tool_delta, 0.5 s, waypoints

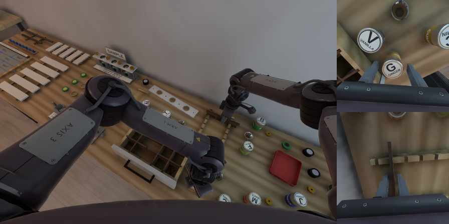R 293 710 452, 0 100 0, -50 0 -87, 19. L 102 682 127, 0 100 0, 39 0 -92, 66. Base. Head 0 55. Camera 747, 0 82 57, 100 0 0

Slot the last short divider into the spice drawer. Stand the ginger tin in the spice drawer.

R500500500500500500481 L500500500500500499471 B500500500 E500499
